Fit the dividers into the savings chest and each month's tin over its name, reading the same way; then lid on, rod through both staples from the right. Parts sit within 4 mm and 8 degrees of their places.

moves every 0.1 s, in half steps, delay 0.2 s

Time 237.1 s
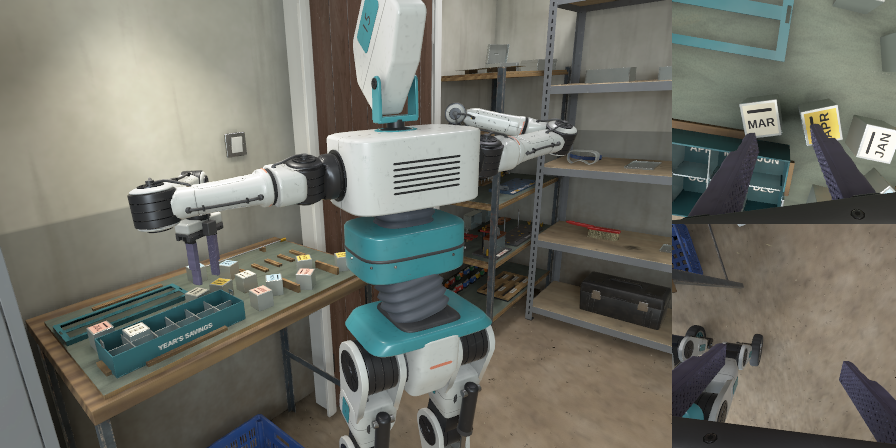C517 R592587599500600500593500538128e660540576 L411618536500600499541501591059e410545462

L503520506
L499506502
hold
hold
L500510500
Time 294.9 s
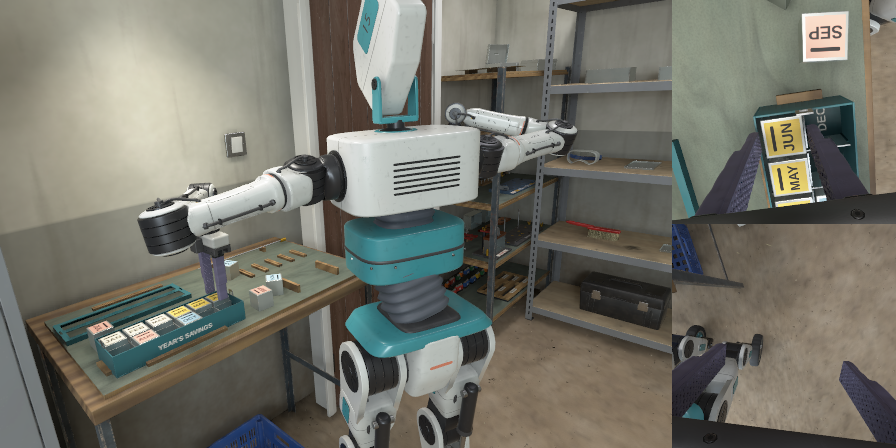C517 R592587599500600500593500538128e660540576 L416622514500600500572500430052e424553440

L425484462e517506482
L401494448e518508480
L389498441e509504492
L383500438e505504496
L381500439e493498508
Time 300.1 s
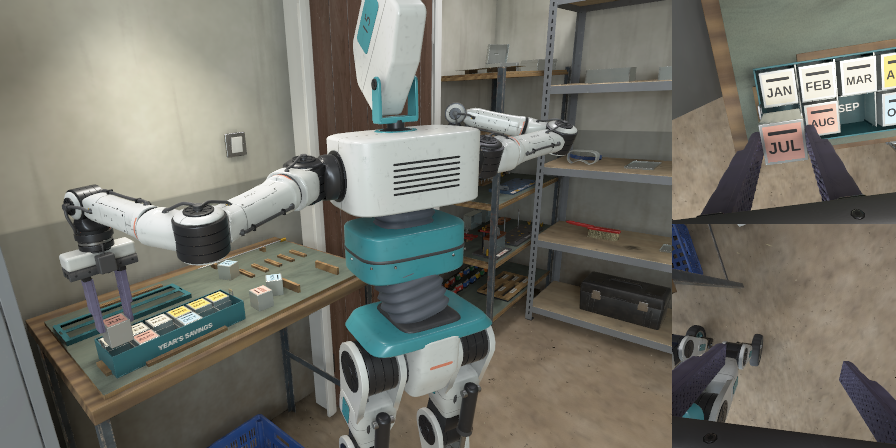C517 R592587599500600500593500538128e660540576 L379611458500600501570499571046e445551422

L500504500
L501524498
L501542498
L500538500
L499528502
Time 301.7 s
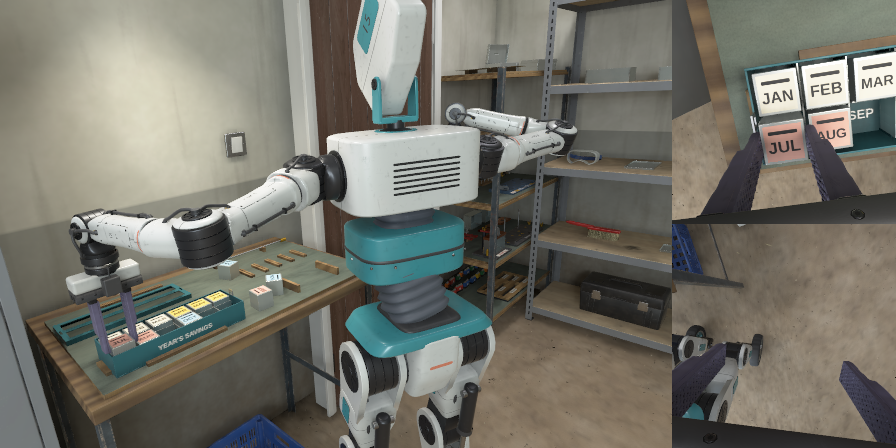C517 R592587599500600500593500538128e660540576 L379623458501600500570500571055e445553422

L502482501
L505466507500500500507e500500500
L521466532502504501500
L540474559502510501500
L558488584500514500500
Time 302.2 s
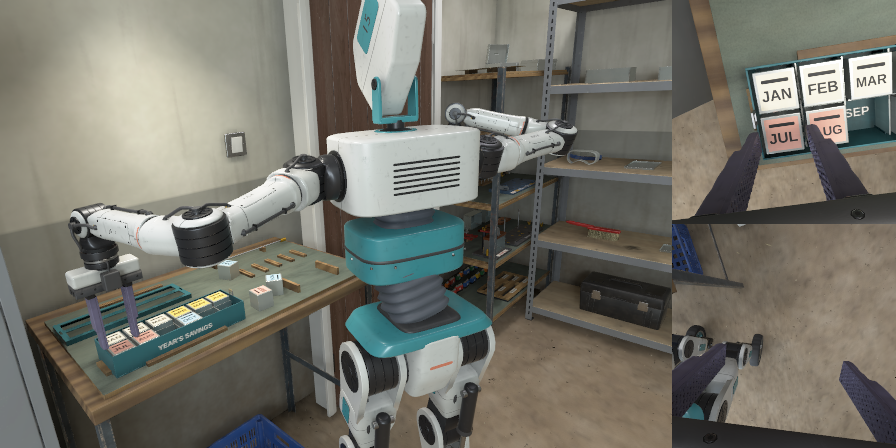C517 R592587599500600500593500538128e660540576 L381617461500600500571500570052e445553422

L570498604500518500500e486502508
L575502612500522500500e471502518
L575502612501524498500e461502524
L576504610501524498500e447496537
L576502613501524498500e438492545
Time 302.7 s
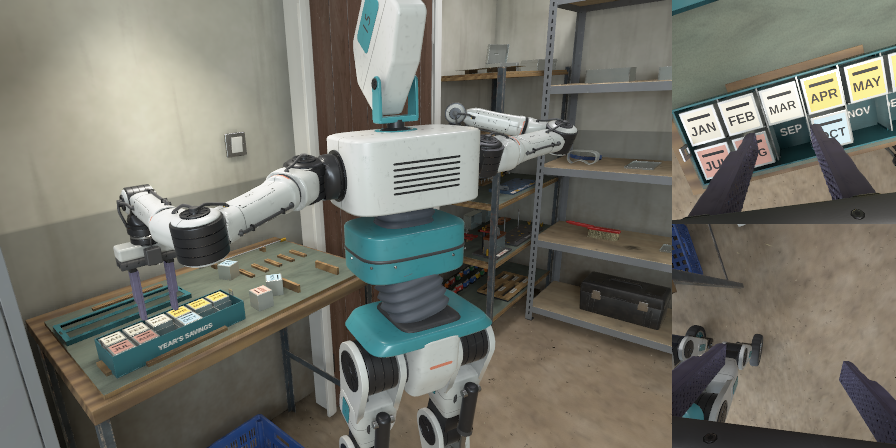C517 R592587599500600500593500538128e660540576 L398616485499600500581501558059e440552425

L577502611501522498500e430490559
L575502612501522498500e420488579
L576504613501522498500
L577502611501522498500
L588502601501520498500
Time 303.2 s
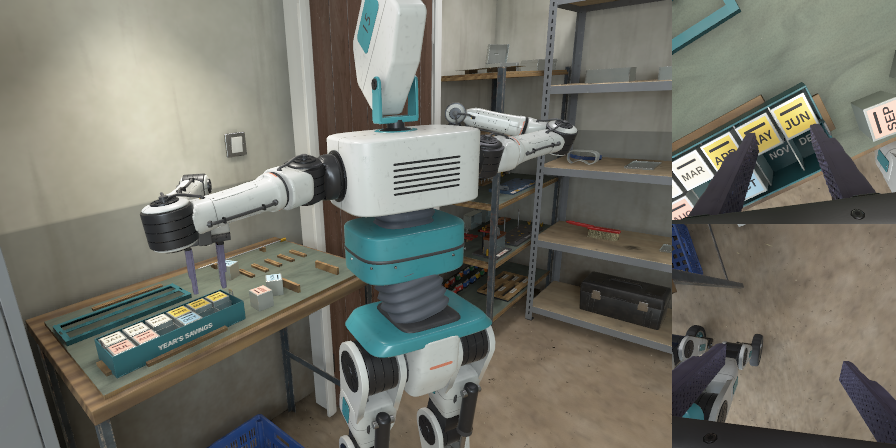C517 R592587599500600500593500538128e660540576 L418616516499600499592501539059e420549444

L599502589504518498500
L602504572504518498500
L594510553501516498500
L565522532501510498500e489490579
L531530515
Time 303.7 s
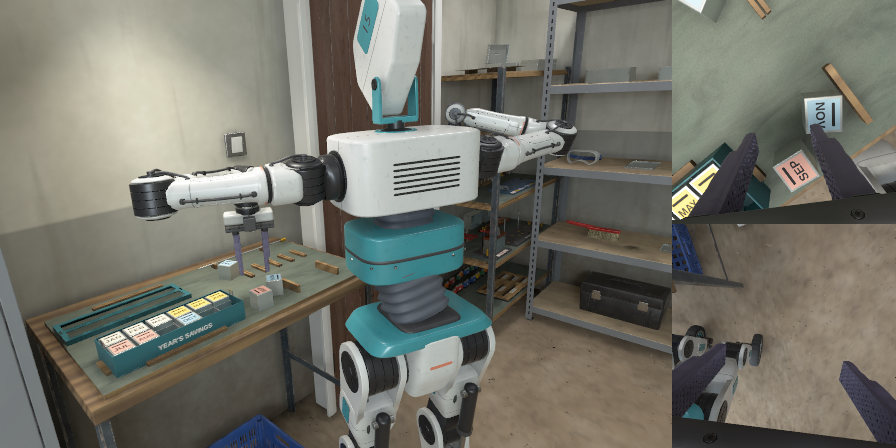C517 R592587599500600500593500538128e660540576 L444617539499600500598501522059e406544478

L509520505
L502508501
hold
hold
L500510500
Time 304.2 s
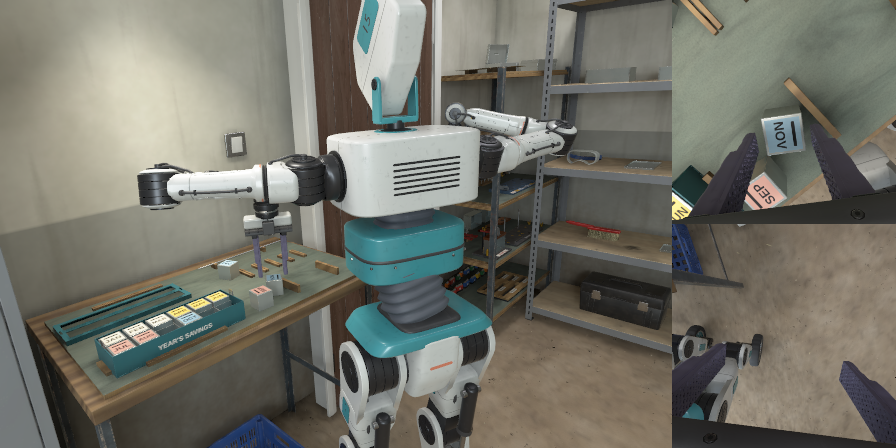C517 R592587599500600500593500538128e660540576 L450622543500600500598500519059e405543483

L500520500500502500500
L500524500
L500522500
hold
L500504500
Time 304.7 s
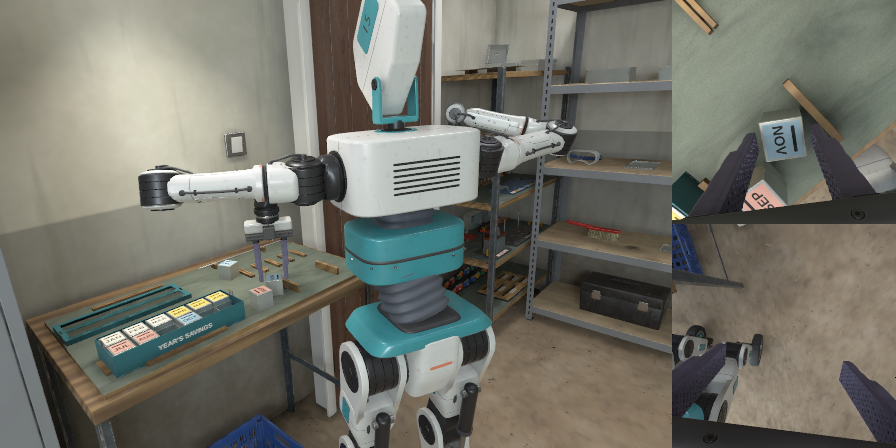C517 R592587599500600500593500538128e660540576 L450627543500600500598500518059e405544484

hold
L499500502500500500478
hold
hold
hold
hold
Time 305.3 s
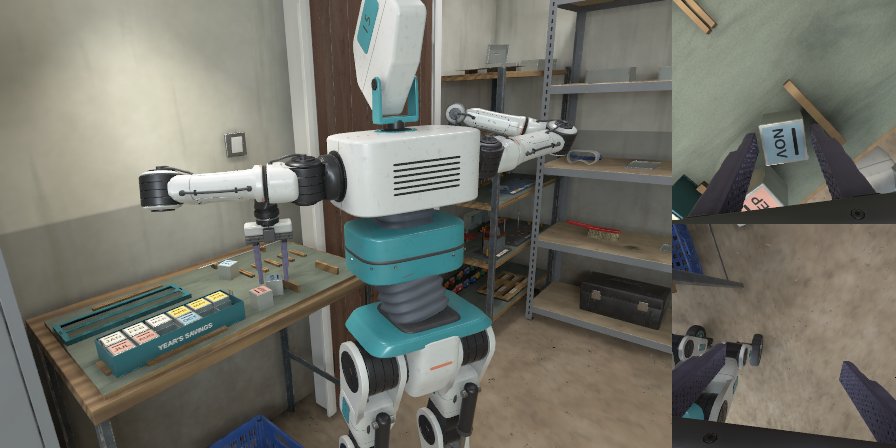C517 R592587599500600500593500538128e660540576 L450627543500600500598500518059e405545484

hold
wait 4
L500482500
L500462500
L498436499
L497416498
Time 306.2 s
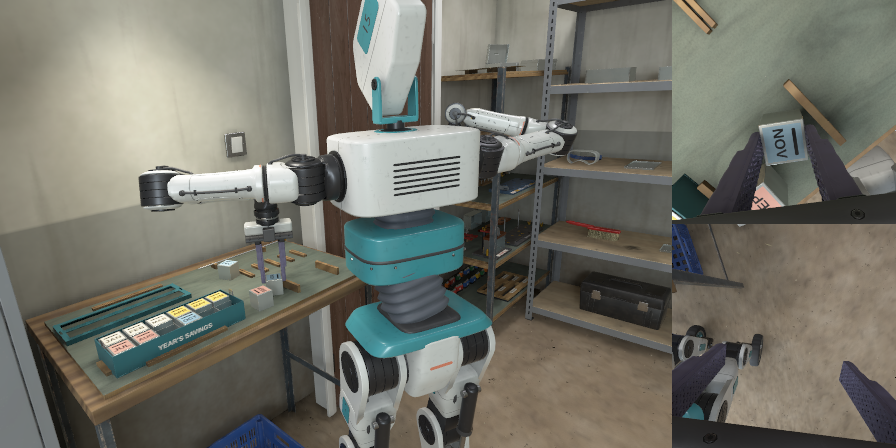C517 R592587599500600500593500538128e660540576 L450624543500600500598500518046e405544483

L492428493500496500500
L484454488500490500500
L472474484498472499500
L461484480498450499500
L450492471499434502500
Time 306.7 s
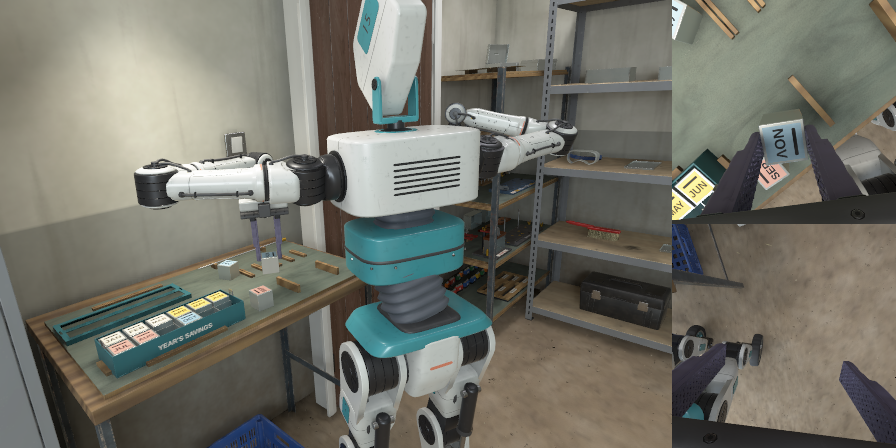C517 R592587599500600500593500538128e660540576 L446607540500600500596499529046e406542476

L442498465499426502500
L440502459500422500500
L443500454500422500500
L450500446499426502500e535524430
L456500440499428502500e539528428
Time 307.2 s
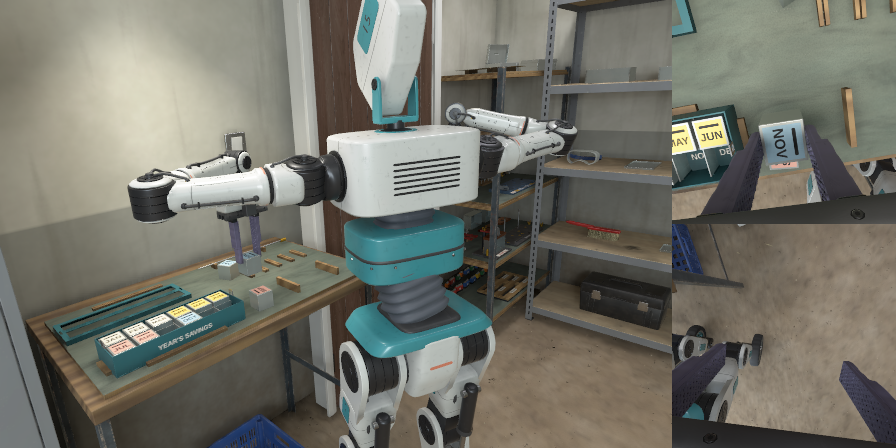C517 R592587599500600500593500538128e660540576 L433606532501600500561499579046e412546457

L464500438500426500500e544526435
L470500435498424499500e547522434
L477500436497422501500e547520442
L479500435499422502500e552508445
L480500434499424502500e558494439
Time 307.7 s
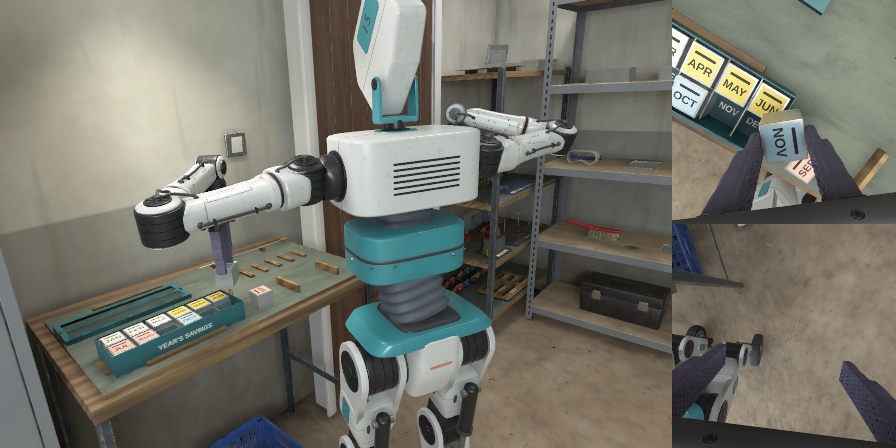C517 R592587599500600500593500538128e660540576 L422606515501600501493500600046e424553439

L480500434500426500500e559480449
L484502447498440499500e548482456
L487508463500458500500
L492518477499478502500
L495522488
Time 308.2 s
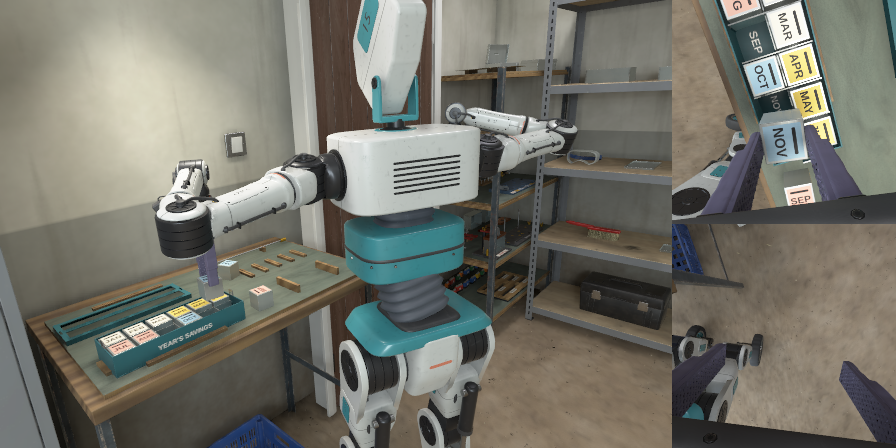C517 R592587599500600500593500538128e660541576 L417607497500600500431500573046e439550426

L499516495500500500500
hold
hold
hold
L500522500
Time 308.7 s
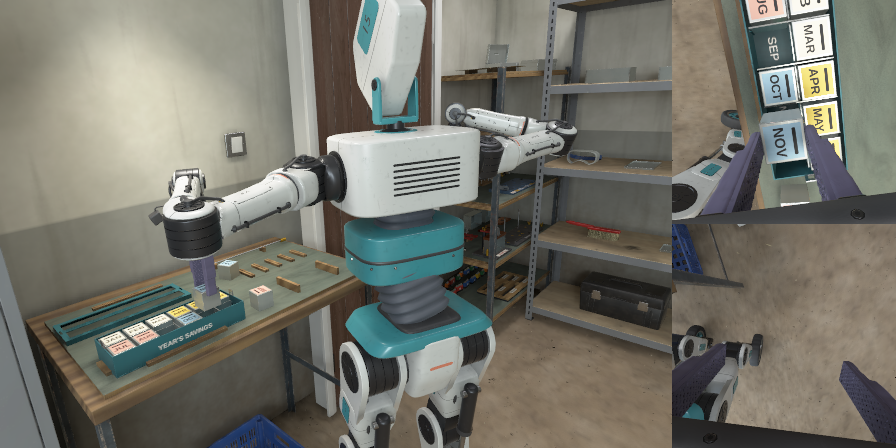C517 R592587599500600500593500538128e660541576 L416610496500600500429500570046e441550425

L499540502
L499538502
L498528503e498508503
L499528502
L500532500500500500500
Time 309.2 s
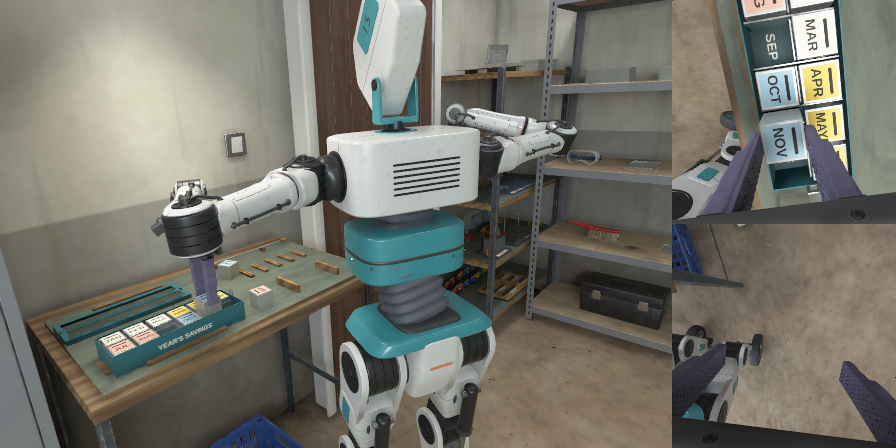C517 R592587599500600500593500538128e660540576 L416619496500600500429500570046e440550425

L501522498
hold
hold
hold
L500500500500500500510
L500500500500500500506
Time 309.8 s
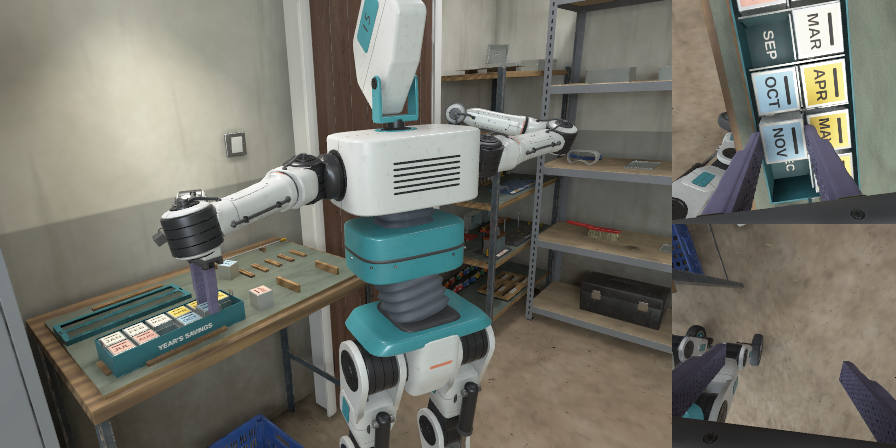C517 R592587599500600500593500538128e660540575 L416623496500600500429500570046e440550425

hold
hold
hold
hold
L501492503
L499476506
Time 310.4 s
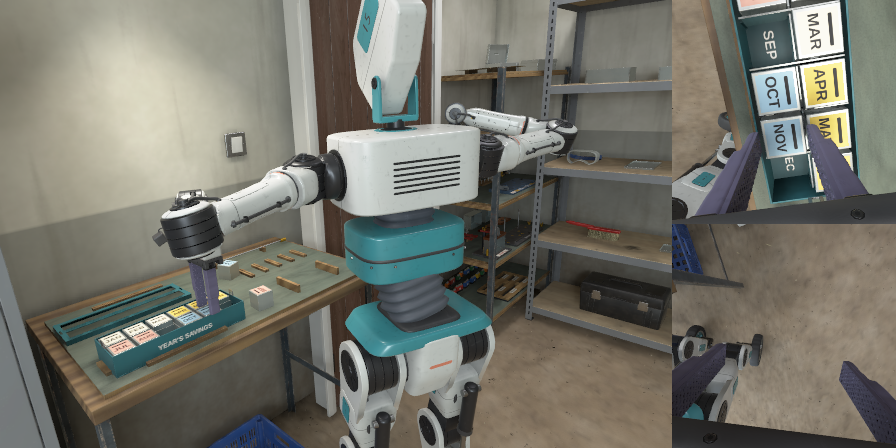C517 R592587599500600500593500538128e660540575 L416623496500600500429500570052e440550425

L499470513500506500507
L498476524500520500500
L496486544500540500500e456500533
L493496565500560500500e436498556
L491500580500574500500e427492567
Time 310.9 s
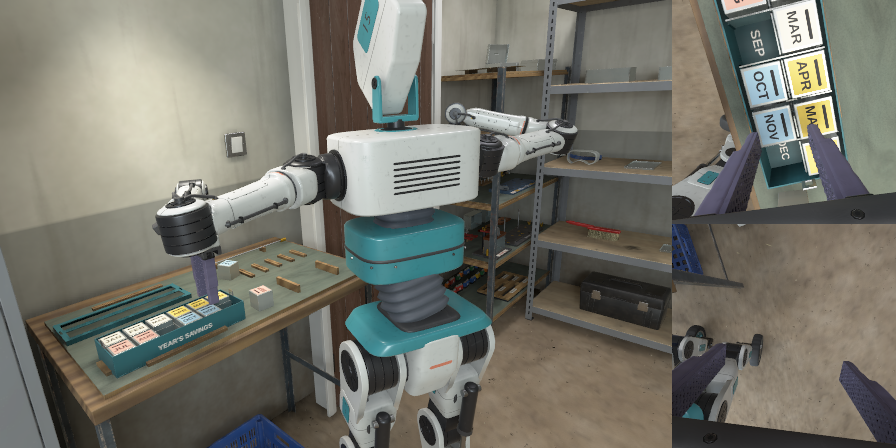C517 R592587599500600500592500538128e660540576 L416617502500600500441500581059e434549429

L492500583500580500500e431490573
L494500579500582500500
L493500577500582500500
L494500575500582500500
L493500572502582501500
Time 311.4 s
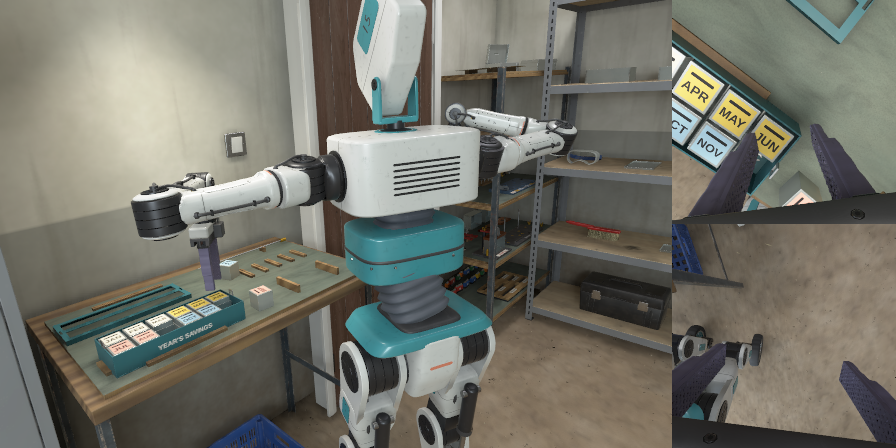C517 R592587599500600500593500538128e660540576 L413617524500600499513501599059e416547449

L493500572502582501500
L493500572502582501500
L493500572500582500500
L492500574500582500500
L491500576503582499500e487488575
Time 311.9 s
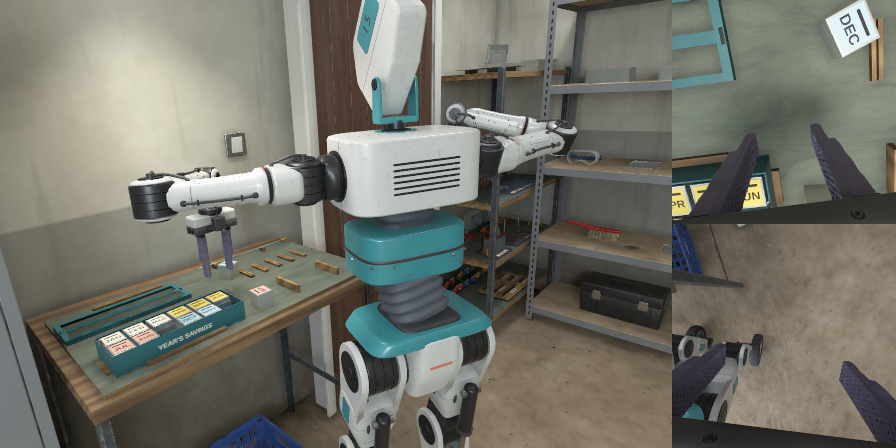C517 R592587599500600500593500538128e660540576 L412617544500600499579500561059e407545469

L493500577503582499500
L492500578502582501500
L492502583502580501500
L493504577502572501500e503496575
L495508557502556501500e504494558
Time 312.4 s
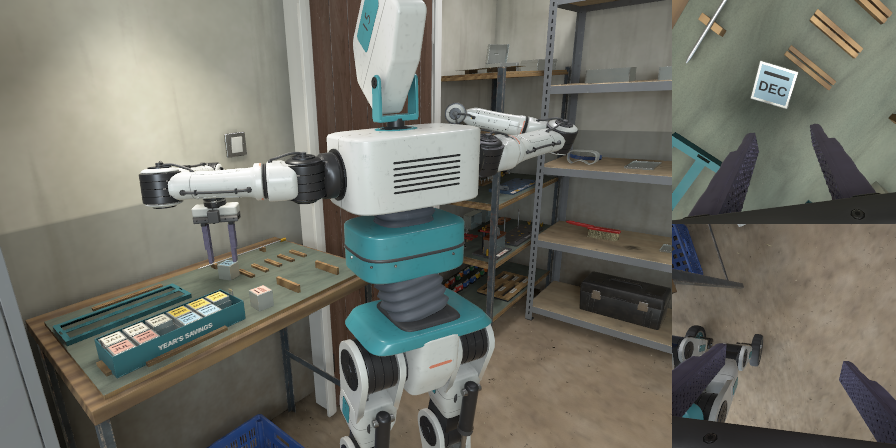C517 R592587599500600500593500538128e660540575 L409617568501600500598499481059e405543491

L495512536502534501500
L498522520502514501500
L500524509
hold
L500502500
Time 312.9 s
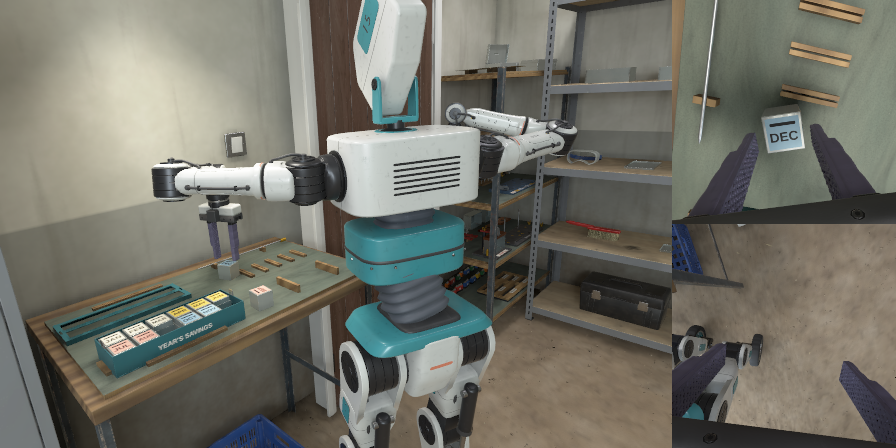C517 R592587599500600500593500538128e660540576 L409622575500600500592500460059e405543501

hold
hold
L500510500
L500520500
L498524499
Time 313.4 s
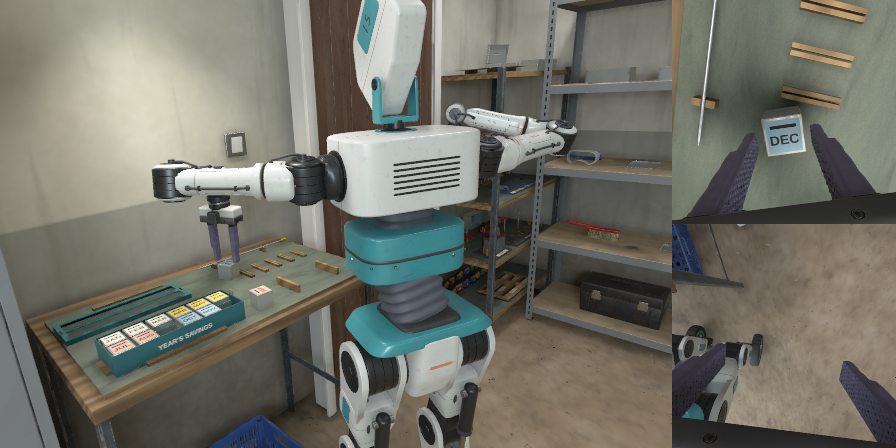C517 R592587599500600500593500538128e660540576 L409623575500600500592500460059e405544501

L498522499
L500512500
hold
hold
L500500500500500500478
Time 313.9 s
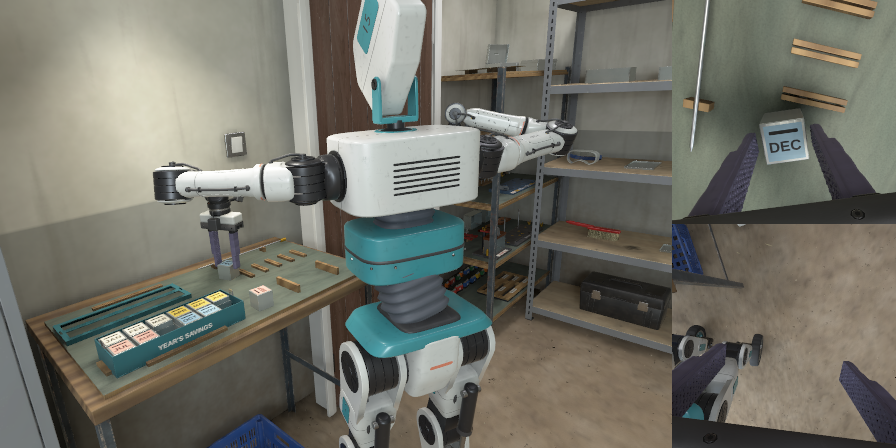C517 R592587599500600500593500538128e660540576 L409627575500600500592500460059e405545501

hold
hold
hold
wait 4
L500482500
L501460498
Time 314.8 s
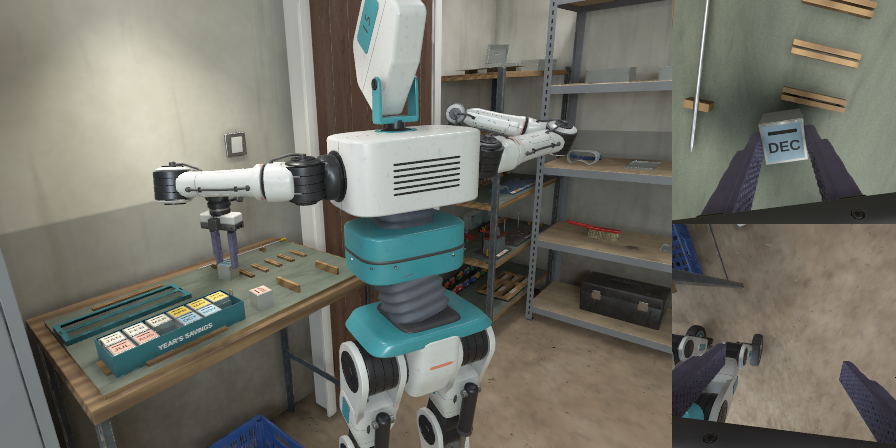C517 R592587599500600500593500538128e660540576 L409627575500600500592500460046e405545501

L501428498
L503408490500498500500
L510424458498482499500
L518454420498464499500
L524478394500450500500
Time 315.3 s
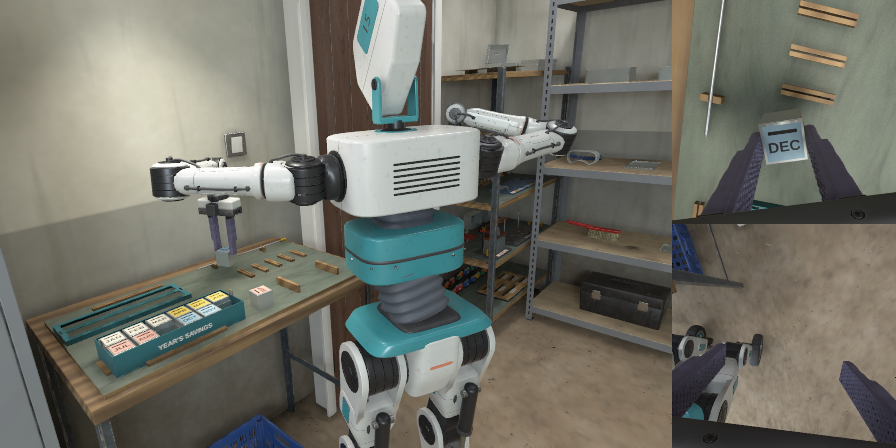C517 R592587599500600500593500538128e660540576 L409611573500600501593500462046e405541496

L528494378498440499500
L532502371498432499500
L534502372498430499500
L532500371499430497500e546522379
L531502373498430496500e560530378
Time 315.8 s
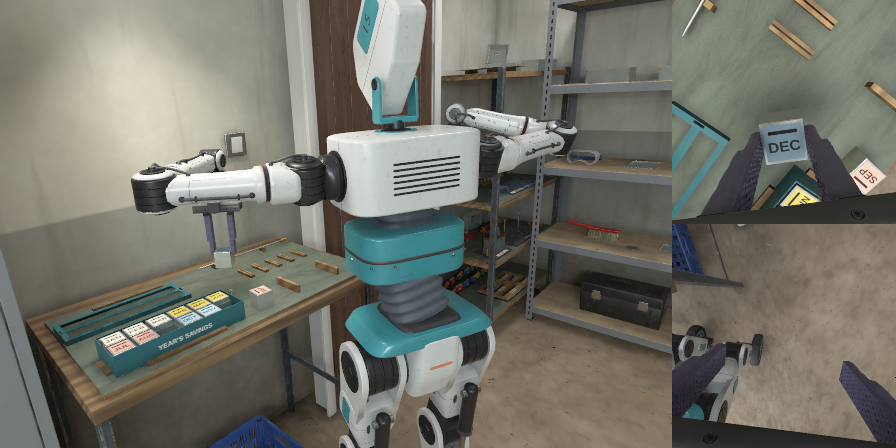C517 R592587599500600500593500538128e660540576 L417606542499600501599501515046e409544464

L531502377497436498500e571534384
L529502388498446499500e582532397
L522502416498462499500
L514500448498476499500
L505502475
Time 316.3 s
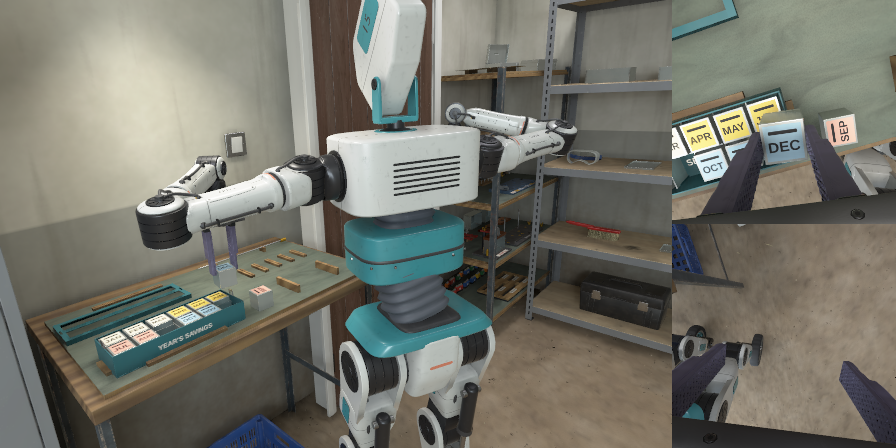C517 R592587599500600500593500538128e660540576 L425606510499600501575500566046e429552434

L500502491
L501500498
hold
L500504500
L500522500
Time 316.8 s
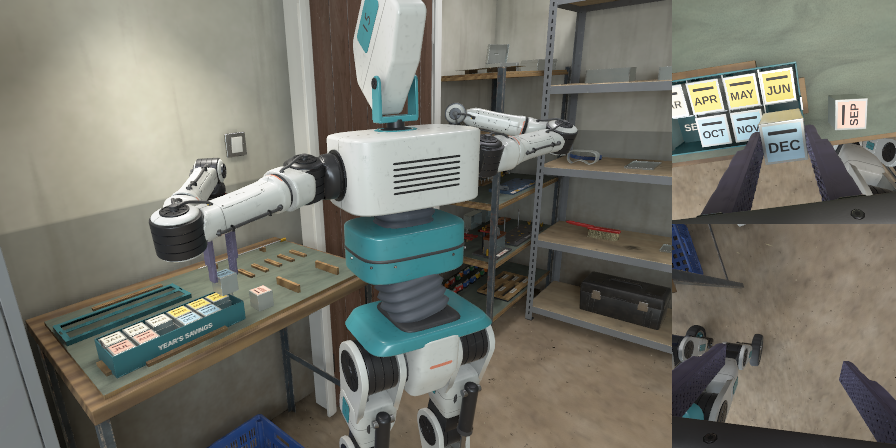C517 R592587599500600500593500538128e660540575 L426607505499600500570500571046e432553432

L500540500
L500544500e507500492
L500540500e506504494
L500532500
L497526501
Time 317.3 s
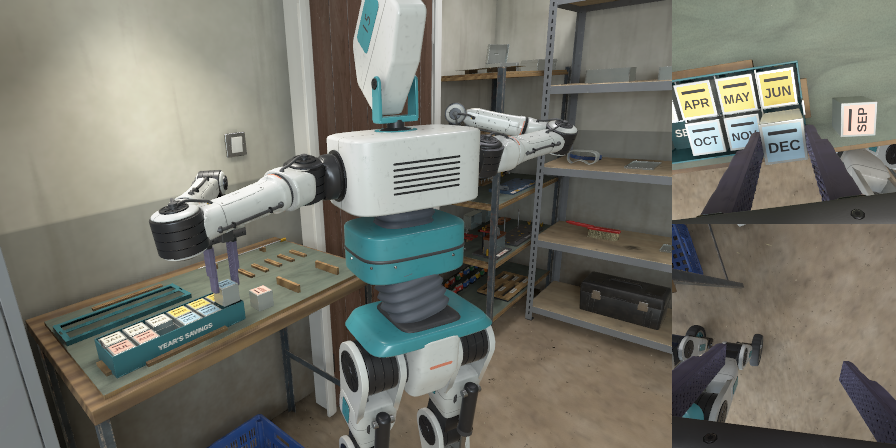C517 R592587599500600500593500538128e660540576 L426616505500600500570500571046e433552431

L497526501500498500500
L500528500
L500518500
L500504500
hold
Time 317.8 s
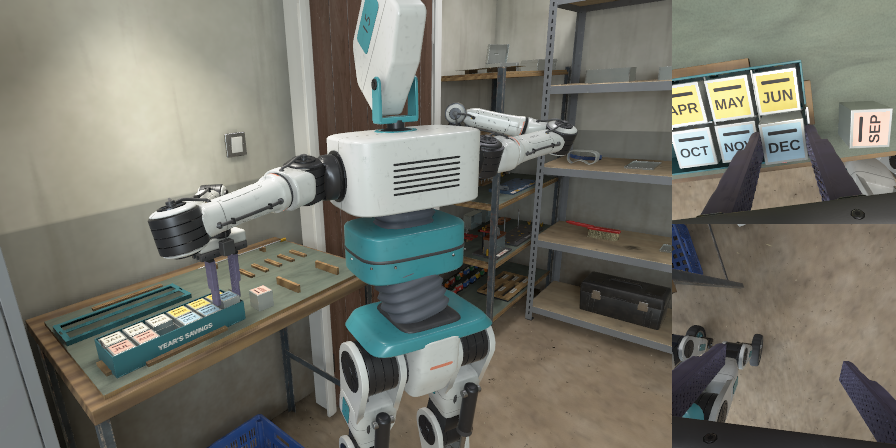C517 R592587599500600500593500538128e660540576 L425623505500600500569500572046e432551431

hold
L500500500500500500510
L500500500500500500506
hold
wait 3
L500498500
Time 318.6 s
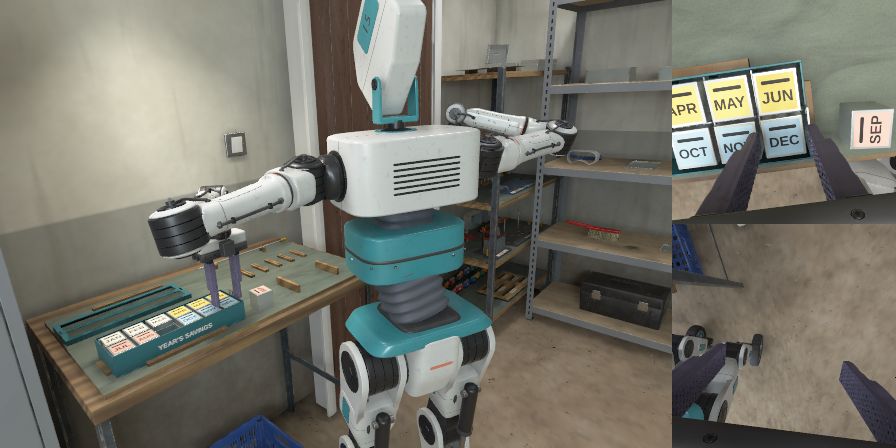C517 R592587599500600500593500538128e660540576 L426623505500600500569500572052e433551431

L500486500
L500470500
L500464500e502512501
L500468500e500508500
L500482500e498504503
L500494500e498500499
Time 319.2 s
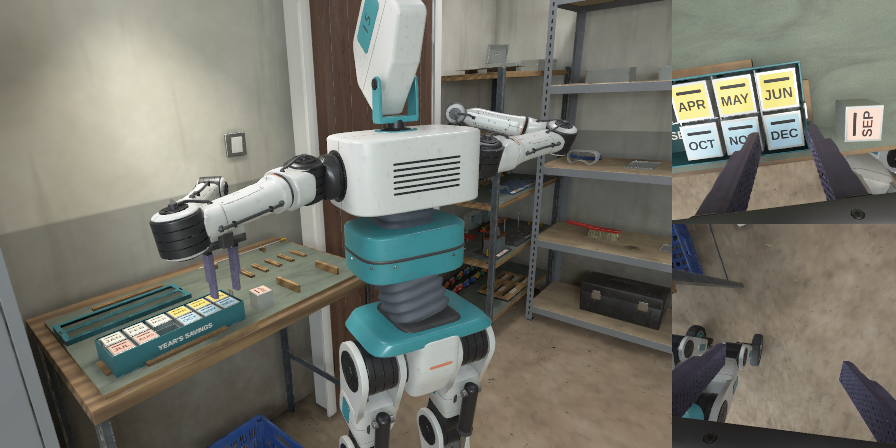C517 R592587599500600500593500538128e660540576 L426616505499600500569500572052e433552431

hold
hold
L499500502 B500500502
B500500512
B500500528
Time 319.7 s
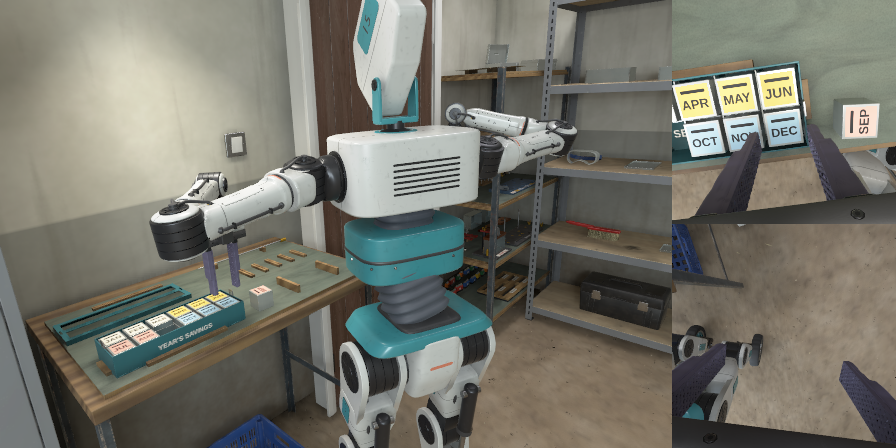C517 R592587599500600500592500538128e660541576 L425615505500600500569500572052e433552431

L501500498 B500500543
B499500549
B499500544
B499500530
L500500500
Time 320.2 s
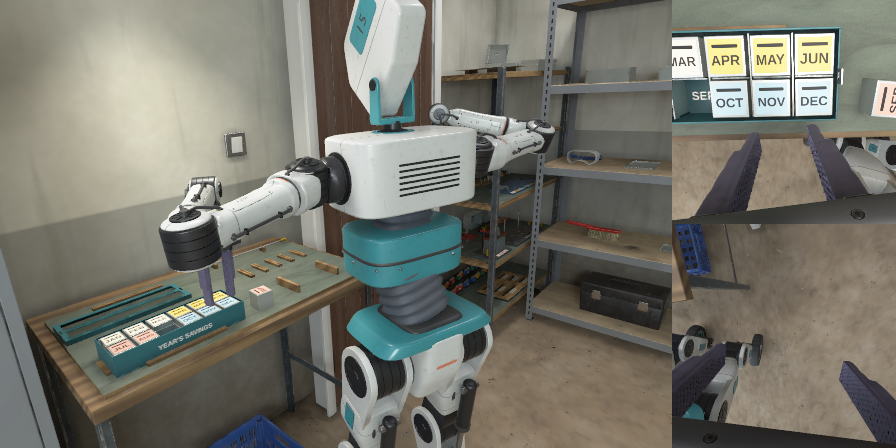C517 R577587605500600500586500551128e648541592 L426615488500600500558500582052e444552415

L499500502
hold
hold
hold
L501500519500504500507
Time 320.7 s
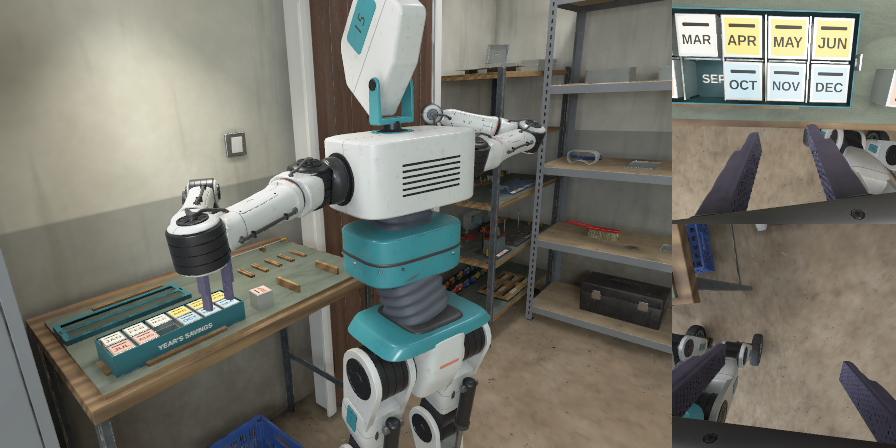C517 R575587606500600500585500553128e646541594 L427615486500600500556500583052e446552413

L500502544500508500500
L503504575500512500500
L509506597500518500500
L529506602500522500500
L550506598501520498500
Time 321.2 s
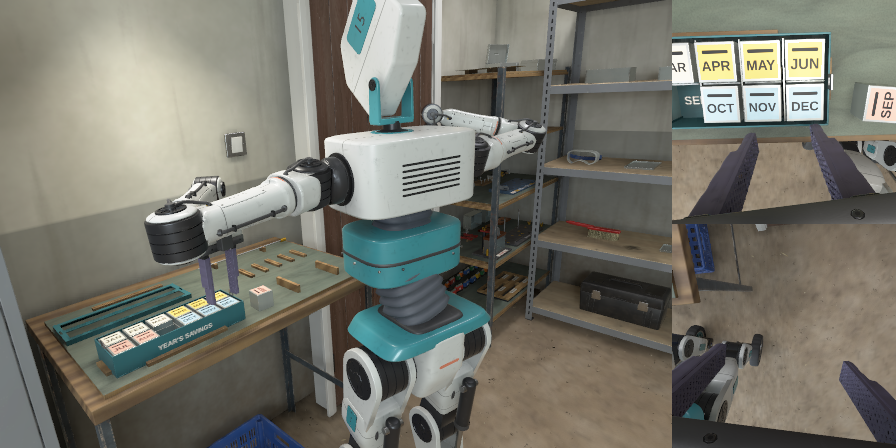C517 R575587606500600500585500553128e646541594 L427616501499600500564501577059e429549426

L569508585501520498500
L572512568503520499500
L551524543503512499500
L527530522
L508522507501502498500
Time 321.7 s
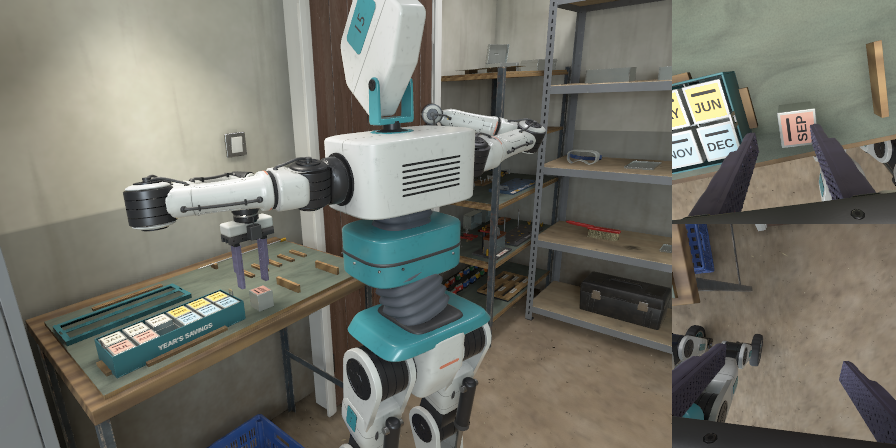C517 R575587606500600500585500553128e646541594 L443619521500600500576501565059e412544453

hold
L500500500
hold
hold
hold
L500510500
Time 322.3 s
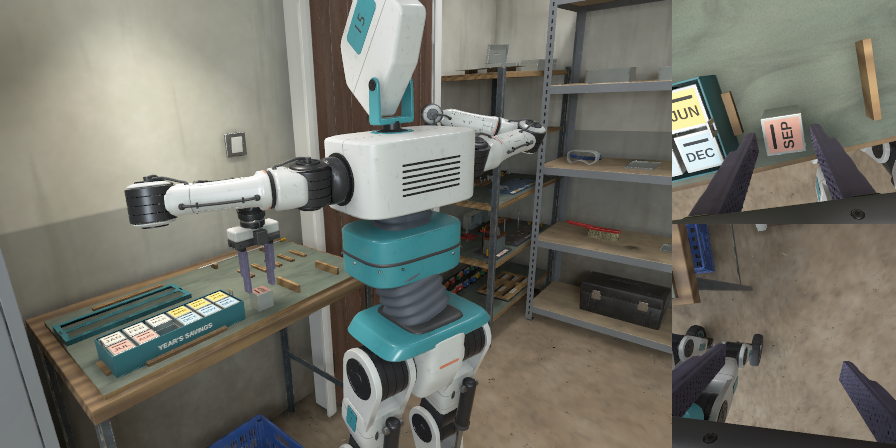C517 R575587606500600500585500553128e646541594 L444622522500600500577500564059e412545455

L499520502e497498505
L497524501e497498505
L498520499
L500512500
hold
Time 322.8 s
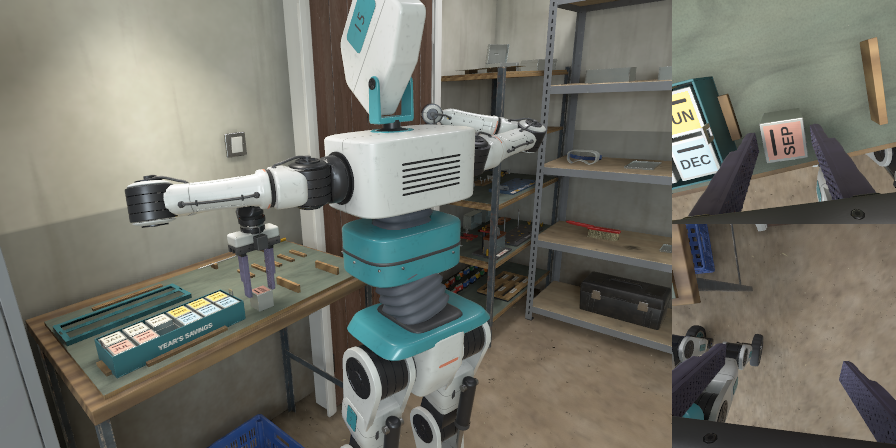C517 R575587606500600500585500553128e646540594 L444627522500600500577500564059e411545456

hold
L500500500500500500478
hold
hold
hold
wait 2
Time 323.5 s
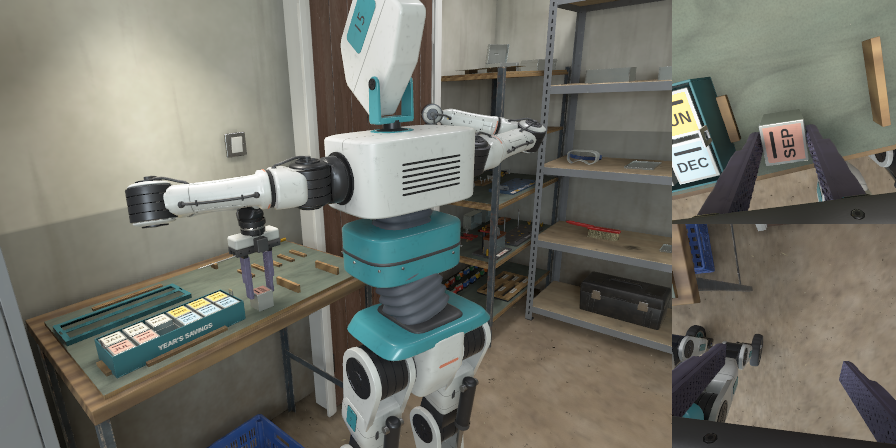C517 R575587606500600500585500553128e646540594 L444627522500600500577500564046e411545456

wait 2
L500484500
L500462500
L498434499
L498416496
L487426486499508502500
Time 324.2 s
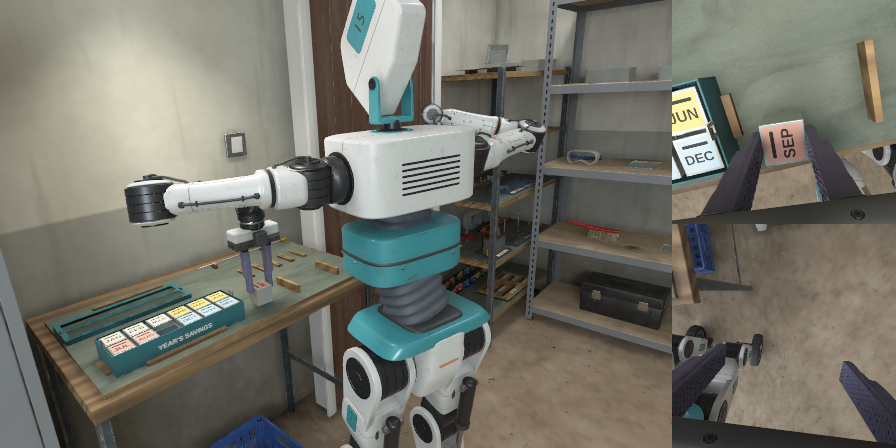C517 R575587606500600500585500553128e646540594 L443616522500600500577500564046e412544454

L472448472499520502500
L450472451500542500500
L430490433498562499500e553528403
L424498424497572501500e559534405
L424500424499578502500e560532424
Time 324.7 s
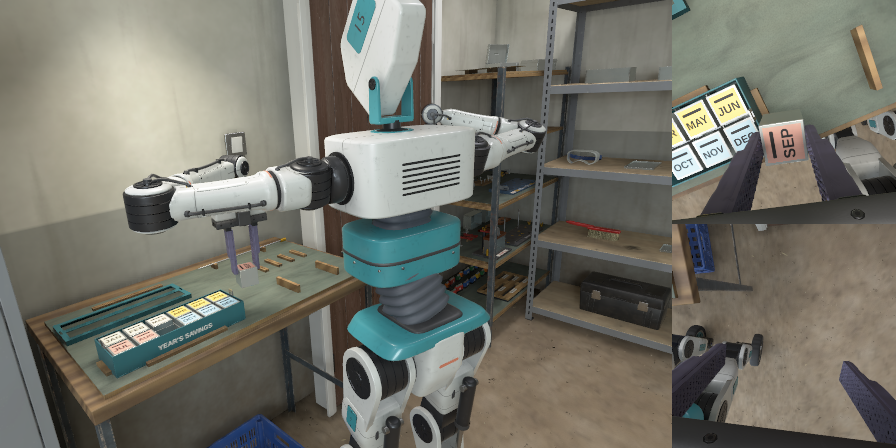C517 R575587606500600500585500553128e646541594 L433607512501600501592499538046e420545438

L424500424499580502500e558524434
L424502424499578502500e553520447
L422502423498578503500e547516458
L419500424498578503500e538514469
L424502427499570502500e532510477
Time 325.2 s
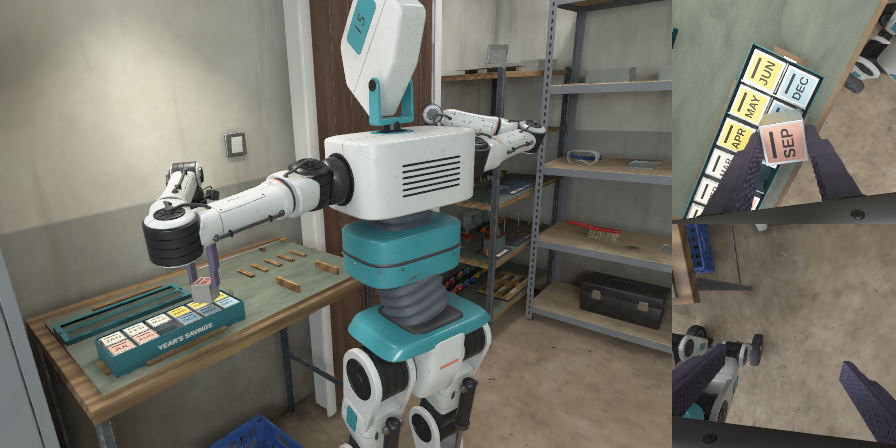C517 R575587606500600500585500553128e646541594 L412607491501600501594499467046e435553420

L434508437499558502500e523506483
L457516459498536503500e511502493
L480524482e504500498
L493516496499504502500
hold
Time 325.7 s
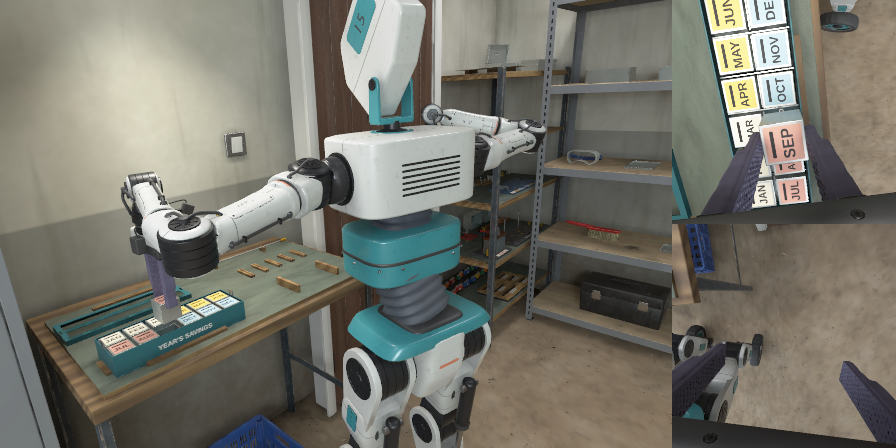C517 R575587606500600500585500553128e646541594 L398610477500600500572500430046e441554416

L500500500
hold
L500504500
L500524500
L500542500
L497540501
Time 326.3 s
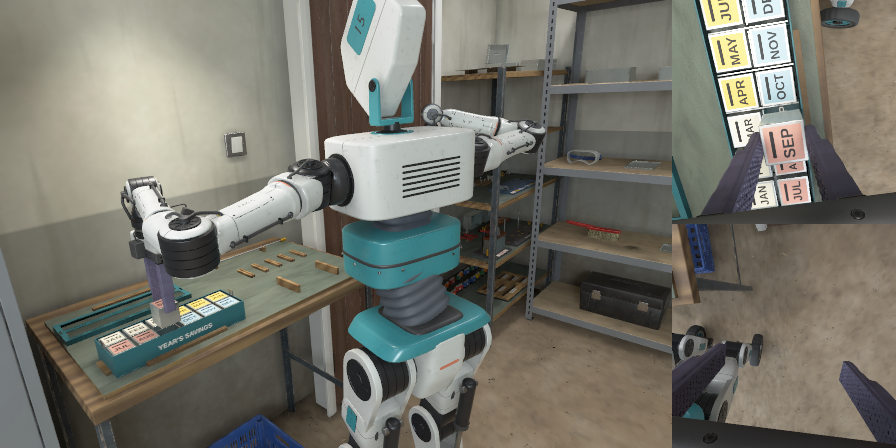C517 R575587606500600500585500553128e646541594 L398612477500600500571500430046e441554416

L496528502
L499526502
L500528500e503506499
L500518500
hold
